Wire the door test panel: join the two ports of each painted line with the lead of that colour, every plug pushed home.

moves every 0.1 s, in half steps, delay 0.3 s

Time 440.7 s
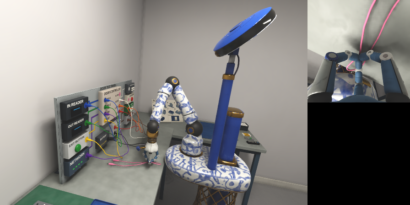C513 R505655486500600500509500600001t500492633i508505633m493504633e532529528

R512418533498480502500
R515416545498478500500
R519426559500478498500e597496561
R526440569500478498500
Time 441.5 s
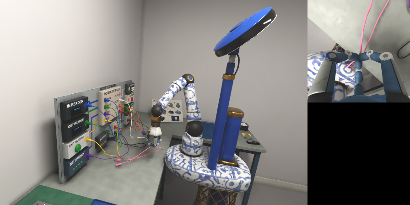C513 R510631502499600499484501599001t500492633i508505633m493504633e567526548

R533520590502478498500e567546548
R533526590502478498500e564546539
R531532588502476500500e564546531
R531536588502476500500
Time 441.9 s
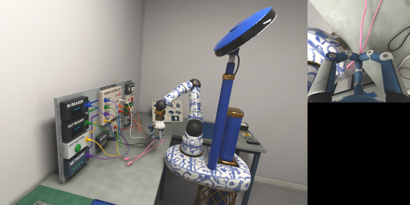C513 R517631522499600499468501595001t500492633i508505633m493504633e583536561

R531538586502478500500
R529540587502478500500
R529544585502478500500
R531544582504478500500
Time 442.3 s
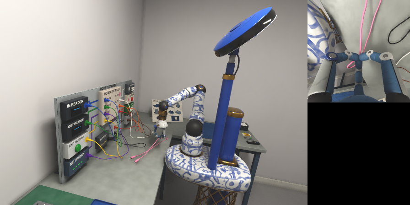C513 R523637540500600499452501588001t500492633i507505633m493504633e597547568

R531544584504478500500
R531544582502478500500
R529546583502476500500
R531544582502476500500
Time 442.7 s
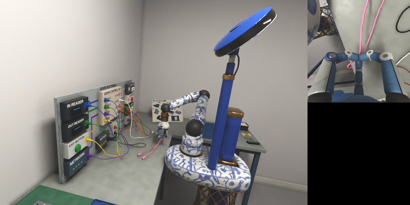C513 R529646558500600499439501579001t500492633i508505633m493504633e606557570

R528540579502478500500
R526536573502482500500e520538507
R521530561502486500500e514534507
R517524547502488500500
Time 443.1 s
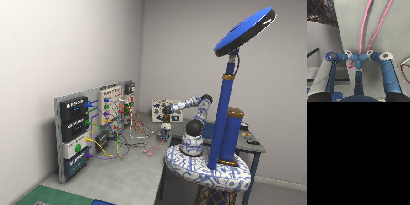C513 R536655576500600499426501567001t500492633i508505633m493504633e612566572

R512516531
R507510520502498500500m508495494
R503504510t500500497i498498496m502499496
Rt500488500i509504499m491505499
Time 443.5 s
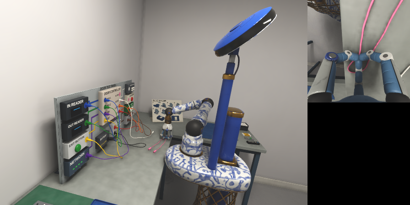C513 R540661588500600499420500559001t500492633i508505633m493504633e615571573

R500500500t500480501i516509500m484509500
Rt500481502i517509501m483510501
hold
Rt500495500i505503500m495503500
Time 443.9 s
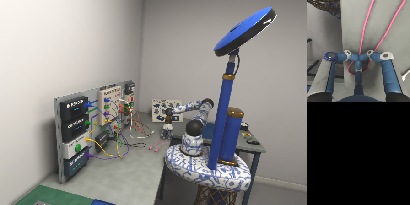C513 R540662590500600500419500559009t500487632i510506632m490506631e615572573

Rt500497500
Rt500499499
Rt500500499
Rt500501499
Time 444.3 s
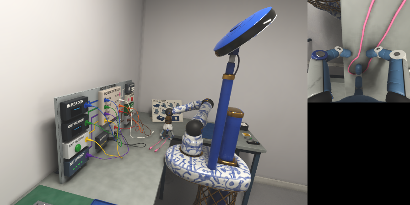C513 R540662590500600500419500559040t500471633i524514633m476514632e615571573

Rt500501500
hold
R500494500
R500488500
R500474500
R500460500
R500440500
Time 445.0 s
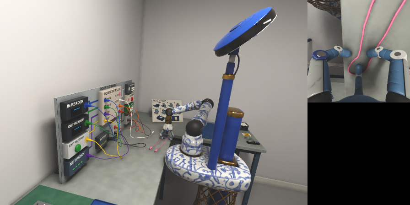C513 R540661590500600500419500559040t500472633i524514633m476514632e615571573

R498424502e509468479
R498420500e507472480
R500424500
R500440500
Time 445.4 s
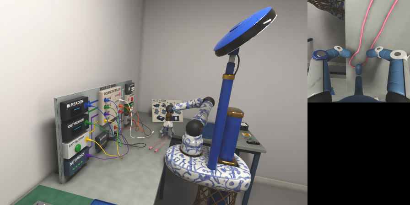C513 R540651590500600500419500559040t500472633i524514633m476514632e616565569

R500462500
R500482502
hold
R498498500
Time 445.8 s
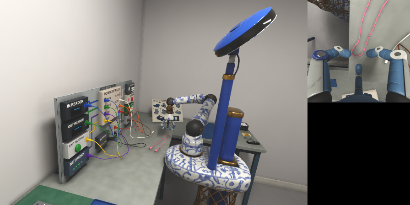C513 R540636590500600500419500559040t500472633i524514633m476514632e617559566

hold
hold
hold
R500482496t500505500i496497500m504498500
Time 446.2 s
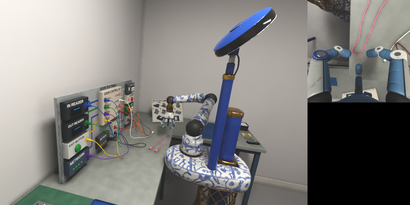C513 R540635590500600500419500559040t500472633i524514633m476514632e617559565

R495464490500502500500
R486456467496520494500t500505500i495498500m504498500
R477456441489538489500t500503500i495498500m504497500
R470472430485550487500t500503500i496498500m504497500
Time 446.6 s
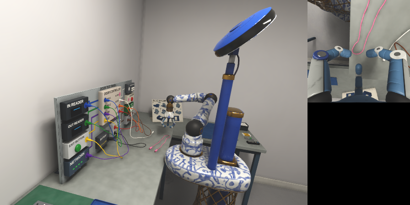C513 R540631589500600500420500560034t500475633i522512633m478513632e616557564

R470494430481556487500t500503500
R470510434479560487500t500499500m501500500
R471520438477560489500t500504497i493496496m507496496
R471528442476560493500t500501500i499500500m501500500
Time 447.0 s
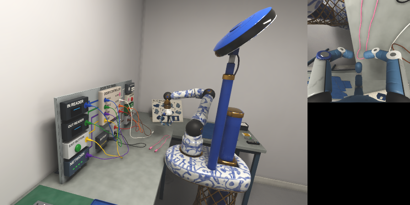C513 R535626575507599489445513583025t500479633i517510633m482510632e608548563

R473532445476560495500t500504498i495497497m505497497
R471536450476560497500t500500502i503502502m497502502
R467540452476558501500t500500501
R464546458476558503500m497502502
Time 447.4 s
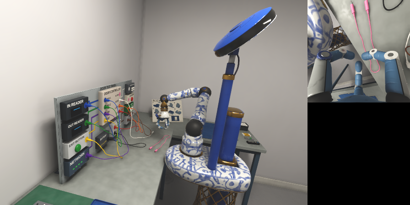C513 R528631562504595470487530595019t500481632i514508631m486508631e602547565

R458550462478558505500
R452550473480554507500e506540528
R449546485484546507500e502546532
R458534494490528507500
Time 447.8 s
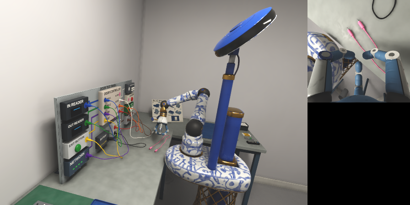C513 R520641552487589456526546585022t500481633i516510633m483510632e601551569

R468520500
R482508503
hold
R500502500
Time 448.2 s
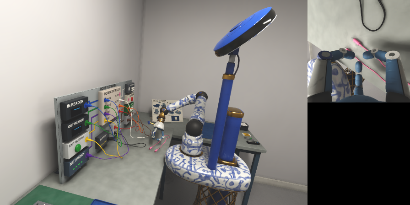C513 R510648549474585454542553573022t500481633i517510633m483510632e599558574

hold
hold
hold
R496508492500498500500
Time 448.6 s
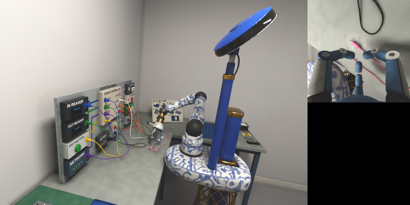C513 R510648550473585454542553574022t500481633i517510633m483510632e599559575

R491520482500496500500
R487530475500494498500
R484536471500492498500
R489534479502494500500
R493530488502496500500
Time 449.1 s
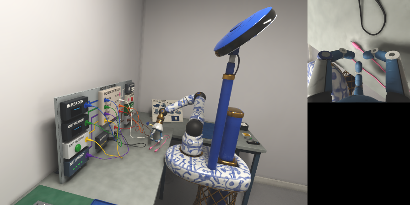C513 R508651547474585453540553574022t500481633i517510633m483510632e595560577

R498522494
R498514498
R500506500
hold
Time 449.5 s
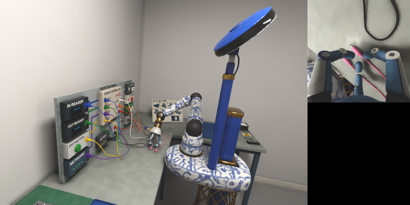C513 R506658543477585452537553576022t500481633i517510633m483510632e589563580

hold
R500500500
R500502500500500502500
hold
R500502500
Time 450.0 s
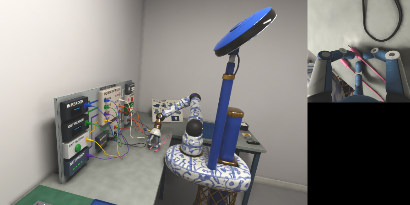C513 R506660543477585453538553576022t500481633i517510633m483510632e589563580

R500502500
R500502500
R500502500
hold
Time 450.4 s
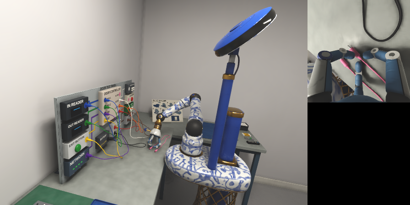C513 R506660543476585453537553576022t500481633i517510633m483510632e589564580

hold
R502502500
R502506500498500498500t500503500i498498500m502499500
Rt500506500i496498500m504498500
R500504498
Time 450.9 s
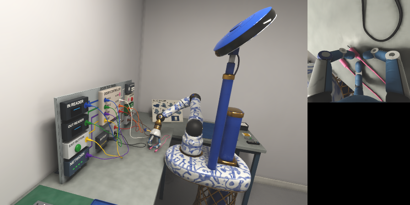C513 R506660543476585453537553576022t500481633i517509633m484510632e589564580

Rt500499500i495499500m504498500
Rt500499500i495498500m504498500
Rm504498500
Ri496498500m504498500
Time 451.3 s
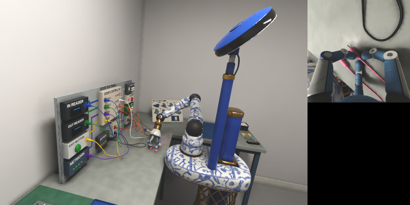C513 R506661543477585452537553576014t500485632i513507633m487508632e589565580

Ri495498500m504498500
Rm499500500
Ri499500500m501500500
Rt500504498i495498496m506497496
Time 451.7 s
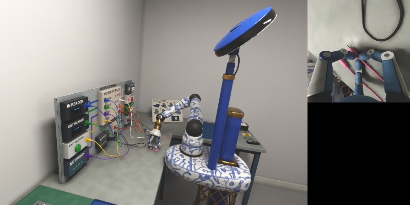C513 R507661543477585452537553576009t500483632i509504633m491506633e589565580

hold
hold
R500496500t500502500
R500490500
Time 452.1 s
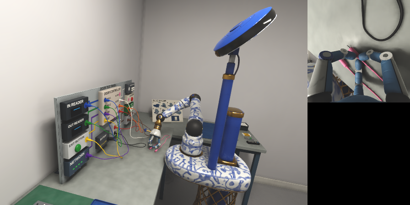C513 R506661543477585452537553576007t500485631i508504633m491505632e589565580

R500486498t500501500i494498496
R498482498t500502500i493498496m507497496
R498476500t500503499i492497495
R500470502m508496495
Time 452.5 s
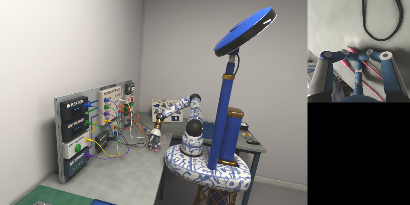C513 R506659543477585452538553576005t500487631i508503633m491504632e590564580

R500470500t500503499i490497494m509496494
R500476500t500503499i489497493m510496493
R500488500t500503499i489497492m511496493
R500496500t500503499i488496492m512496492
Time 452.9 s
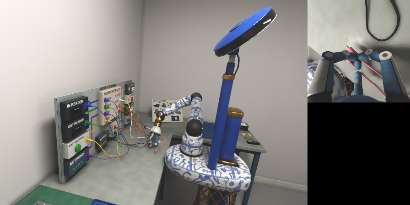C513 R506653543477585452538553576003t500490629i508502633m491502632e592561578

Rt500504499i487496491m513495492
Rt500504498i486495490m514495491
Rt500505497i485495489m515494489
Rt500506497i484494488
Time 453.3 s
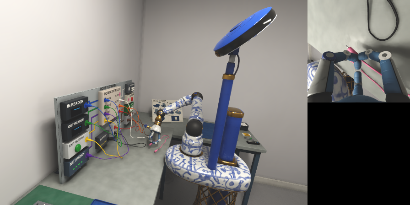C513 R506652543477585452538553576002t500491630i508501633m492502633e592560578

Rt500506496i483494487m516494487
hold
Rt500507496i482493486m518493486
Rt500508495i481493485m518492485
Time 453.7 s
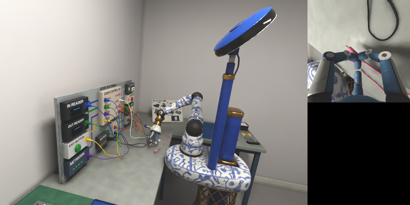C513 R506652543477585452538553576001t500491630i508501633m492502633e592560578

hold
hold
hold
hold
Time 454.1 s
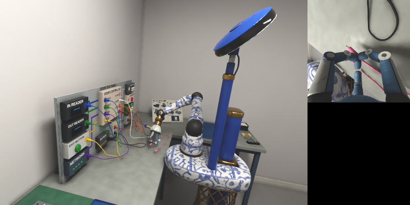C513 R506652543477585452538553576001t500491630i508501634m492502633e592560578

R502484508
R503462518500500502500
R504434534502510504500
R501414550502520506500t500509494i480492483m519492483e558486471
R494404564504530508500t500510493i478491481m521491481e563496473
R486404577505536510500t500511492i477490479m523490479e555498475
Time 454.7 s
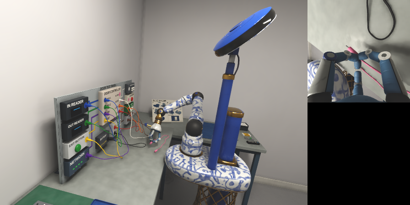C513 R507646546476585453538553576001t500491630i508501634m492502633e597558575

R481408583507540512500t500512491i476489477m524489477e541492476
R475414586509544512500e527490478
R471418590511546509500e511474475
R465424592513548509500
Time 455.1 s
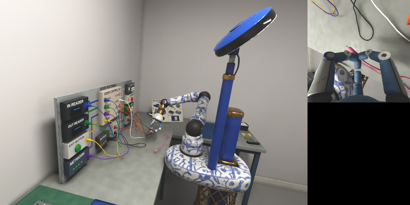C513 R504626561461584464551553568001t500492630i508501634m492502634e608556569

R461428594515550509500
R459434596515550509500
R455440599514548507500
R449444601516548505500
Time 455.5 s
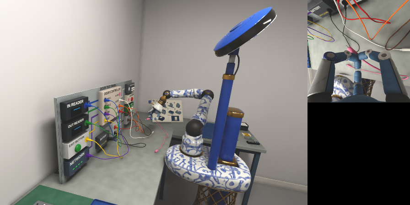C513 R497609581446583487568552551001t500492630i508501634m492502634e607548563

R443452601516548503500
R439458599518546501500
R431464598516544501500
R423470592516540499500
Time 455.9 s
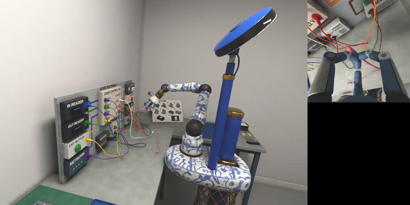C513 R487596603443581515581551530001t500492630i508501634m492501634e594537559

R418482575514534499500
R421490554512528499500
R440496533508516500500
R461498516
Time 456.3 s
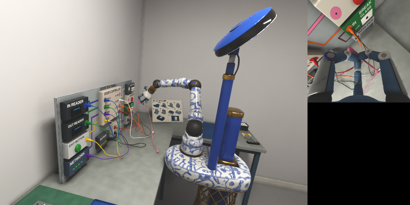C513 R472589624452578539587549509001t500492630i508501634m492501634e570535560

R482500507504502500500
hold
R498500500
hold
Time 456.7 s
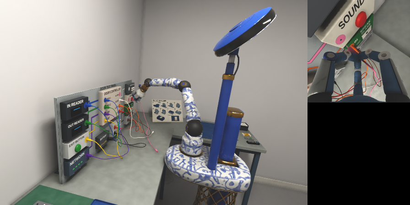C513 R461588630456577546587549503001t500492630i508501634m492501634e559538562

hold
hold
hold
hold
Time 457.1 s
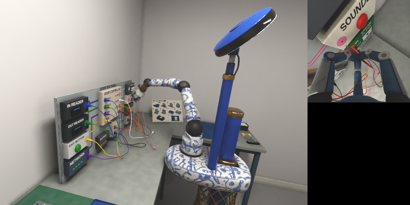C513 R460588631456576547587549503001t500492630i508501634m492501634e559538562

Ri475490477
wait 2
R496500502500500504500t500513491
R490500505500500506500
R488500505500500508500
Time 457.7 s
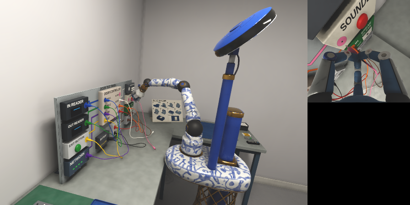C513 R460588631456576547587549503001t500492630i508501634m492501634e559538562

R488500505502498508500t500513490m524489477
R492502502
R492504502i474489476
R492504500
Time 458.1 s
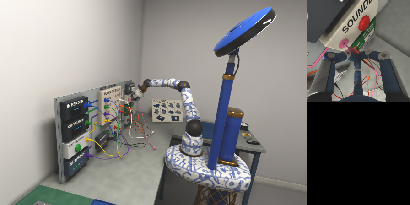C513 R458588632452574548585553504000t500492631i508501634m492502634e559539563

R492506500
R494506500
R492504500
R488502501
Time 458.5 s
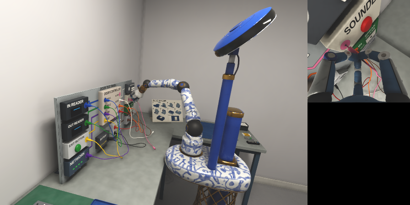C513 R457589632451573548584554504000t500492631i508501634m492502634e558540563

R488498501m525488476
R488498501500500500500
hold
hold
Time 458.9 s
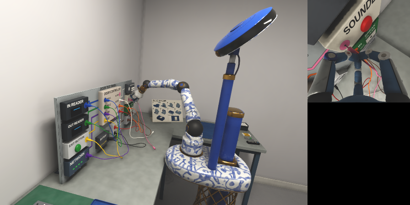C513 R456589632451573548584554504000t500493631i508502635m492502634e558540563

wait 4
Ri474488475
hold
R496502498
R504502498
R510500497t500513490
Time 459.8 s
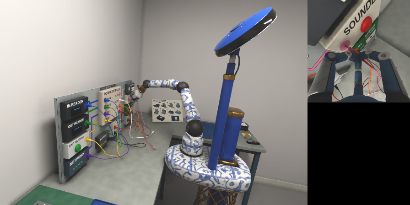C513 R456589632452573548585553503000t500493631i508502635m492503634e557540563

R512496499
hold
hold
hold
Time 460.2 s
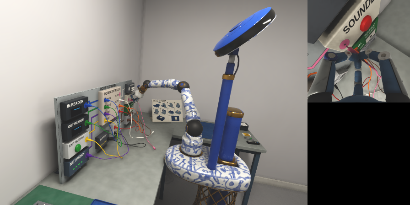C513 R457589632451573548584554504000t500492631i508501635m492502634e559539563

hold
hold
R502498500
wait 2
R502500500
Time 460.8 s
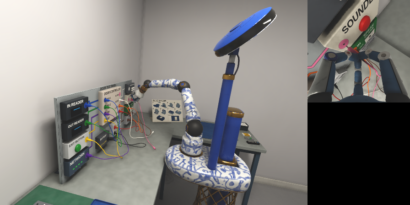C513 R458589632451573548584553504000t500492631i508501635m492502634e560539563

hold
hold
hold
R498496500500502502500
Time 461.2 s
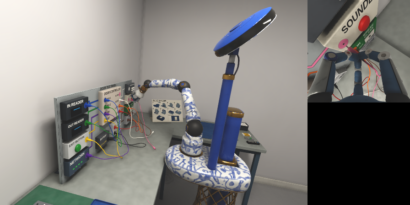C513 R459589632451573548584553504000t500492631i508501635m492502634e560539563

R498494500500504504500
R498494498502506506500
R498496498502506506500
R496498498
R494500500500502500500
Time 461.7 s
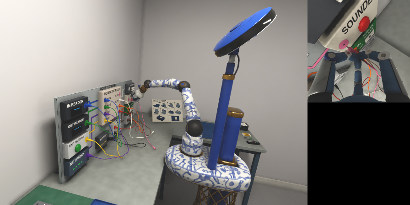C513 R458588632451572549583555502000t500492631i508501635m492502634e560538562

R492504502
R492506500
R492508500
R492506500
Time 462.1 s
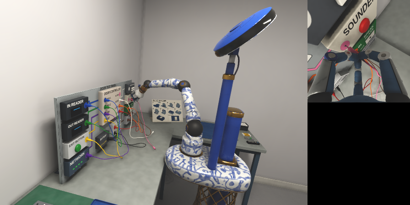C513 R457588632451571551582557501000t500492631i509501635m492502634e559538561

R492502500
R492498500
R492496500
hold
